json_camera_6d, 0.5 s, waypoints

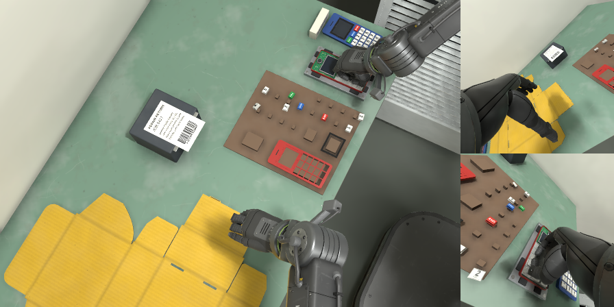R 273 -166 1273, 17 34 92, -83 -46 32, 0, tips 15 29 91, 15 47 92, 6 36 58, -9 34 52, -18 33 47. L 63 138 1002, 10 30 95, 88 43 -22, 81, tips 13 10 103, 18 -89 104, 3 -90 105, -11 -90 102, -24 -88 86. Camera 2010, -9 -30 -95
{"right": {"position": [0.273, -0.166, 1.273], "rotation": [-0.531, 0.821, -0.208, -0.831, -0.456, 0.320], "gripper": 0.000, "thumb": [0.015, 0.029, 0.091], "index": [0.015, 0.047, 0.092], "middle": [0.006, 0.036, 0.058], "ring": [-0.009, 0.034, 0.052], "little": [-0.018, 0.033, 0.047]}, "left": {"position": [0.063, 0.138, 1.002], "rotation": [0.474, -0.852, 0.221, 0.875, 0.429, -0.223], "gripper": 0.081, "thumb": [0.013, 0.010, 0.103], "index": [0.018, -0.089, 0.104], "middle": [0.003, -0.090, 0.105], "ring": [-0.011, -0.090, 0.102], "little": [-0.024, -0.088, 0.086]}}

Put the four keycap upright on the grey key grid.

{"right": {"position": [0.270, -0.164, 1.275], "rotation": [-0.530, 0.822, -0.208, -0.831, -0.455, 0.320], "gripper": 0.000, "thumb": [0.015, 0.032, 0.089], "index": [0.016, 0.044, 0.091], "middle": [0.006, 0.036, 0.059], "ring": [-0.009, 0.033, 0.052], "little": [-0.018, 0.033, 0.047]}, "left": {"position": [0.063, 0.138, 1.002], "rotation": [0.474, -0.852, 0.221, 0.875, 0.429, -0.223], "gripper": 0.081, "thumb": [0.013, 0.010, 0.103], "index": [0.018, -0.089, 0.104], "middle": [0.003, -0.090, 0.105], "ring": [-0.011, -0.090, 0.102], "little": [-0.024, -0.088, 0.086]}}
